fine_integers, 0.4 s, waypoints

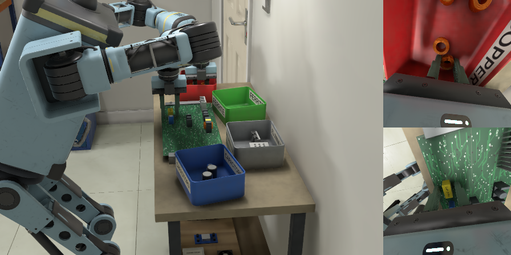R 354 73 19, 0 -1 -100, 99 -13 0, 34. L 498 238 -4, 0 0 -100, 99 -15 0, 28. Base. Camera 129 -1362 660, 18 88 -44, 98 -21 -2
35368,7336,1864,23557,20723,-106,3443,49807,23832,-389,23768,20511,27,2834,0,0,0

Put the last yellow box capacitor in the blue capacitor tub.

35390,7327,1569,23557,20734,-62,3443,49803,23834,-359,23766,20508,26,85,-1,7,0
